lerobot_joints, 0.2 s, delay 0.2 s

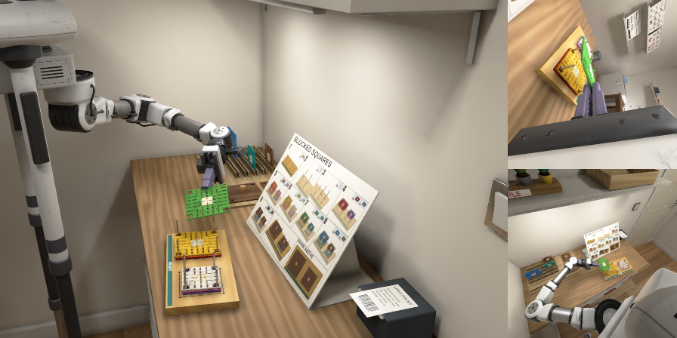R joints -45 78 102 117 34 57 1, 508 -269 136, -62 -73 -30, -27 -16 95, 4. Torso joints 647. Base. Camera -34 -1385 702, 49 78 -38, 85 -53 0
{"j1.pos": -45.4, "j2.pos": 78.2, "j3.pos": 102.1, "j4.pos": 116.7, "j5.pos": 33.6, "j6.pos": 57.0, "j7.pos": 0.6, "grip.pos": 3, "t1.pos": 646.7, "forward.pos": 0.0, "left.pos": 0.0, "turn_left.pos": 0.0}

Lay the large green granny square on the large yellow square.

{"j1.pos": -43.4, "j2.pos": 69.4, "j3.pos": 109.5, "j4.pos": 119.7, "j5.pos": 33.1, "j6.pos": 47.1, "j7.pos": -1.7, "grip.pos": 0, "t1.pos": 646.9, "forward.pos": 0.1, "left.pos": 0.0, "turn_left.pos": 0.0}
